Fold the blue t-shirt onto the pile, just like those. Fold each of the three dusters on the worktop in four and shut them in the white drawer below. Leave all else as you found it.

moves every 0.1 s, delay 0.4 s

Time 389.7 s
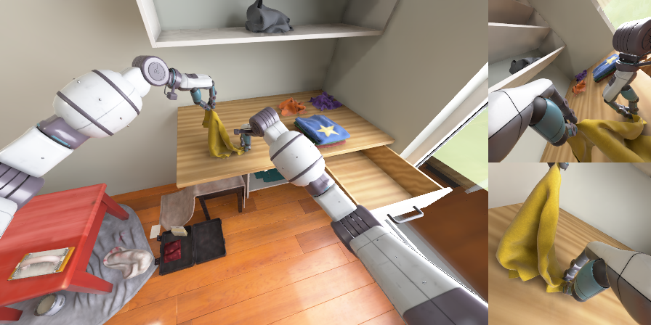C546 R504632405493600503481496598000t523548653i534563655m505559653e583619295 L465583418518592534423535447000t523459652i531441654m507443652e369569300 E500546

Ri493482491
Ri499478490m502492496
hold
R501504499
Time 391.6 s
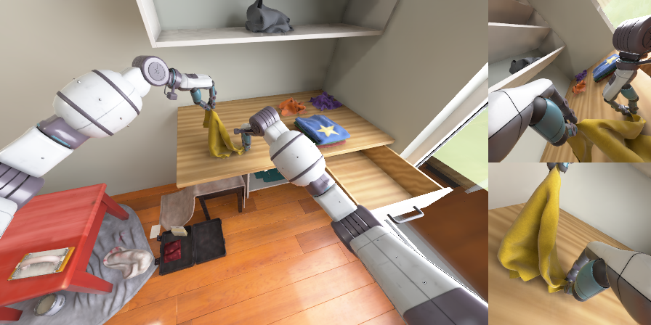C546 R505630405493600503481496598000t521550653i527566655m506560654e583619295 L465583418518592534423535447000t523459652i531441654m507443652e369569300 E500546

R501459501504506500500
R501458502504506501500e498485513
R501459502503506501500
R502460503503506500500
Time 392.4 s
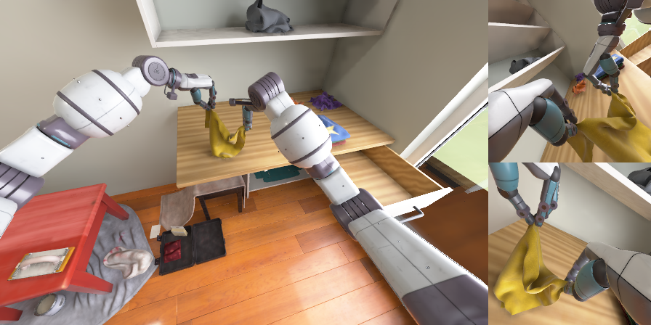C546 R505599406492599511492488599000t521549653i527566655m506560654e582610304 L465583418518592534423535447000t523459652i531441654m507443652e369569300 E500546

R502486502
R501494501
hold
hold
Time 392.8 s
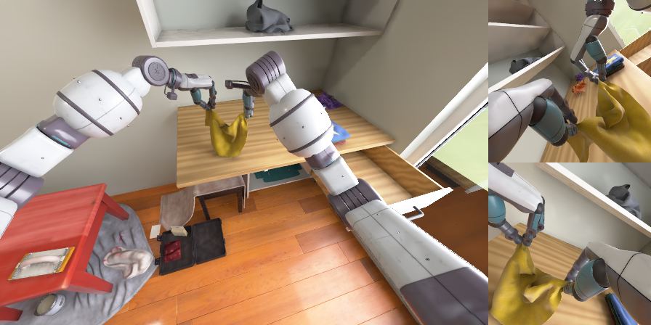C546 R506585407493598517499483599000t521549653i526566655m506560654e579604309 L465583418518592534423535447000t523459652i531441654m507443652e369569300 E500546

R500499500 Lt502474491
R500491500502501500500 Lt501479494i497511495m499500499
R500482500503503500500 Lt499498499i499490501m498482502
R500476499504504500500 L500500500t499518501i500468502m499468504
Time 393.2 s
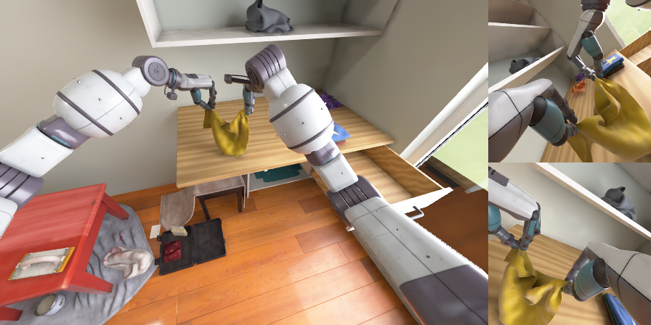C546 R506583408493598517501483599000t521549653i526566655m506560654e579603310 L465583418518592534423535447000t523459652i531441654m507443652e369569300 E500546

R499473499504504500500e498488508 L499499499t500526502i501466501m500468502
R500470499505505500500e498486509 L498496496t500522501
R500468499505505500500e497485510 L495492491i499488499m500488499
R500466499505505500500 L494488487t500502499
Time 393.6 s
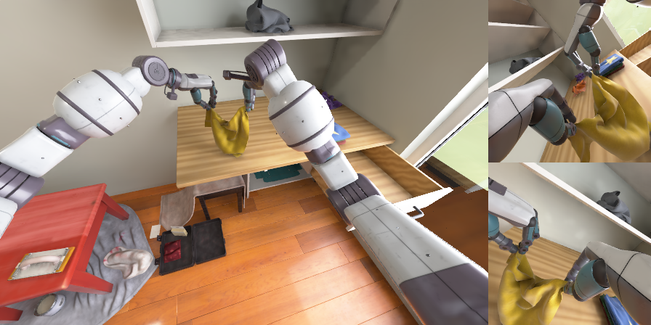C546 R506578408494598520503480598000t521549653i526566655m506560654e578601311 L465583418518592534423535447003t522458652i530435654m506432654e369569300 E500546

R500464499506505499500 L494487486
R500462499506506499500 L496486485
R500462499506507500500 L497487484
R500460499506507500500 L501487482501499497500
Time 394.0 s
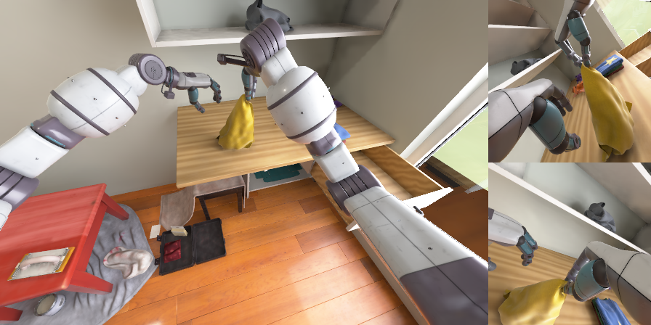C546 R506565408495596527510473596000t521549653i526566655m506560654e577596314 L463581415518592534423535447058t522482653i530403655m506404655e367569299 E500546

R500460499507506500500e496475511 L502488482502497494500
R500459499507506499500e508466512 L503488481503497492500
R501458499507506499500e510463512 L504487480504497491500
R501459498507505499500e504469510 L505488479504497492500
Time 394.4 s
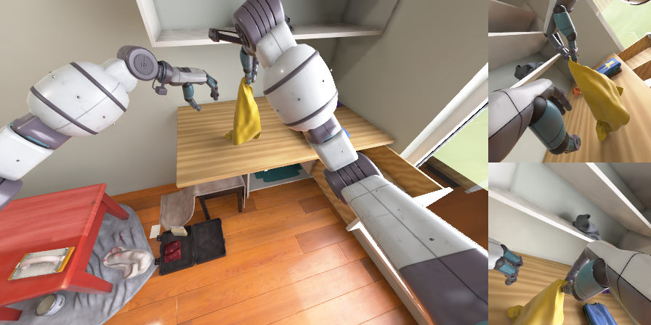C546 R507549408498593535518465592000t521549653i526566655m506560654e574589319 L462575409518592534423535447060t522482653i529402655m506402655e363567296 E500546

R500460498507504499500e497475508 L505488478503497492500
R500461499507504499500e495476508 L506489478503497491500
R500461499507504499500e495476507 L505490478503497491500
R500463498507504499500e495477506 L506491478504497492500
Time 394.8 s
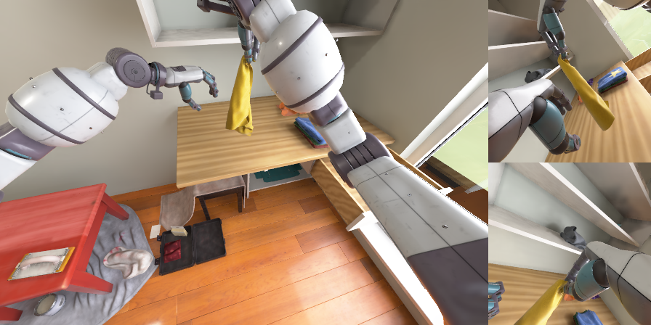C546 R507532408502589545526456586000t522549653i526566655m506560654e575576324 L464570401527588540430546445060t522482653i529402655m506402655e358568289 E500546

R501463498507504499500e494476506 L506491479504497492500
R501466498506504499500e495479505 L507492479503497492500
R501467499506504499500e497480504 L506493480503497493500
R500469499506503499500 L506494481503498494500
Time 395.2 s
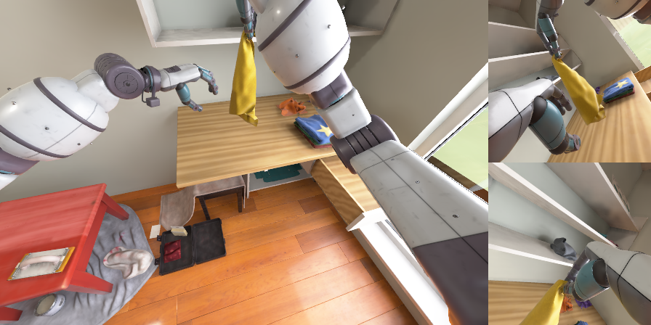C546 R507516407506585553530448580000t522549653i526565655m506560654e574566327 L467565392535582545439556445060t522482653i529402655m506402655e353570282 E500546

R501472498506503499500 L506496482502498494500
R500476498505503499500 L506496484502498494500
R500479499504502499500 L506497486502498495500
R500487500 L504499492
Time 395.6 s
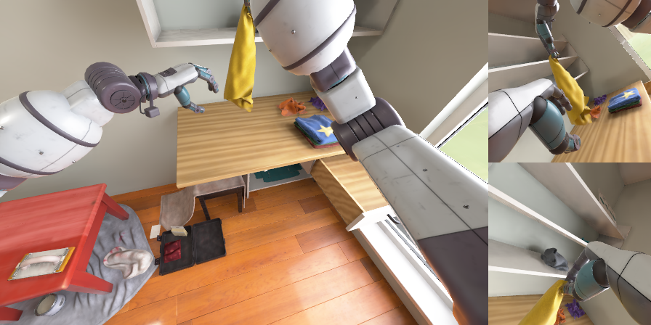C546 R508501407510580560533441573000t522549653i526565655m506559654e571556330 L469562383541576550447565445060t522482653i529402655m506402655e349573275 E500546

R500495500501501500500 L501500497
hold
R500501500501500500500
hold
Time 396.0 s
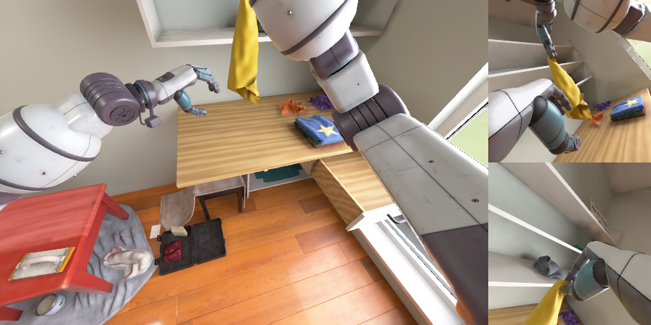C546 R508491406514576564535436568000t522549653i526565655m506559654e570550331 L472560377545571554454570446060t522482653i529402655m506402655e349579271 E500546

hold
hold
hold
hold
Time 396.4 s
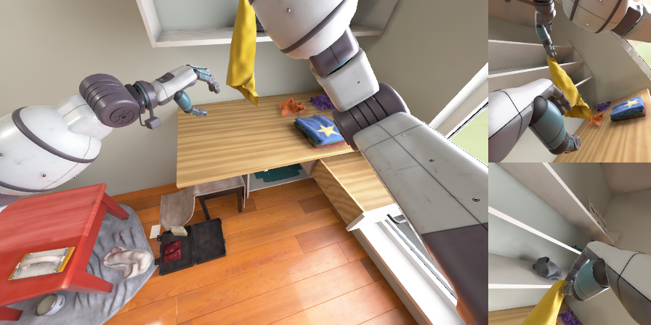C546 R508491406514575565535435568000t522549653i526565655m506559654e569549331 L472560377545571554454570446060t522482653i529402655m506402655e349579270 E500546

hold
hold
hold
hold
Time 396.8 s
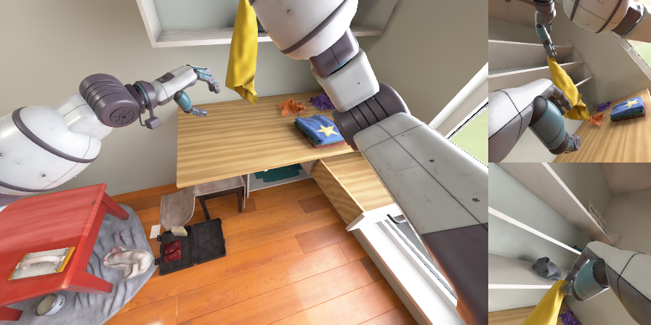C546 R508491406514575565535435568000t522549653i526565655m506559654e570549331 L472560377545571554454570446060t522482653i529402655m506402655e349579270 E500546

hold
hold
hold
hold
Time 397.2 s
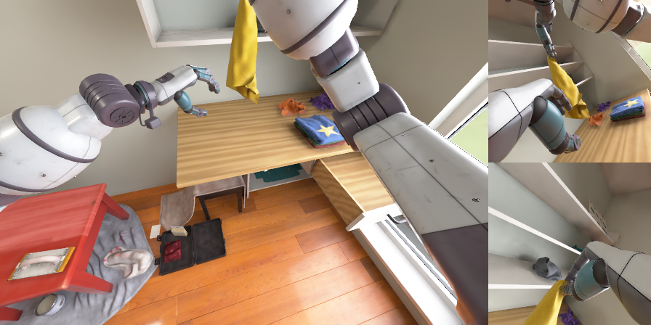C546 R508491406514575565535435568000t522549653i526565655m506559654e570549331 L472560377545571554454570446060t522482653i529402655m506402655e349579270 E500546

hold
hold
hold
hold
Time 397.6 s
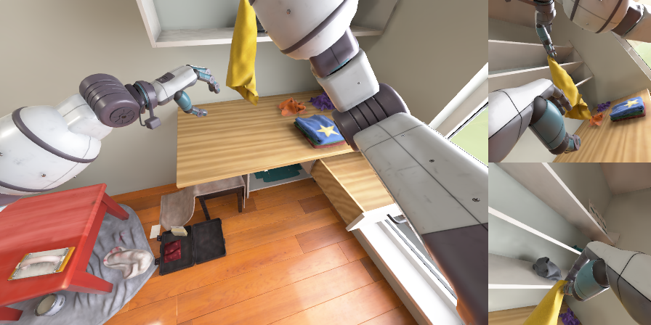C546 R508491406514575565535435568000t522549653i526565655m506559654e570549331 L472560377545571554454570446060t522482653i529402655m506402655e349579270 E500546

hold
hold
hold
hold
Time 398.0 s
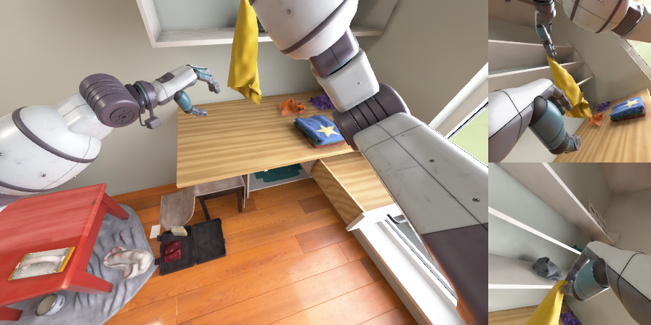C546 R508491406514575565535435568000t522549653i526565655m506559654e570549331 L472560377545571554454570446060t522482653i529402655m506402655e349579270 E500546

hold
hold
hold
hold
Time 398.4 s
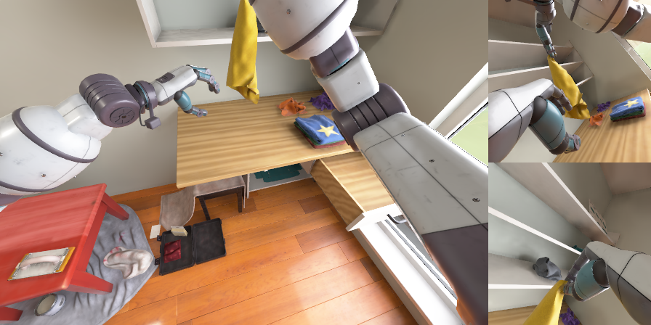C546 R508491406514575565535435568000t522549653i526565655m506559654e570549331 L472560377545571554454570446060t522482653i529402655m506402655e349579270 E500546

hold
hold
hold
hold
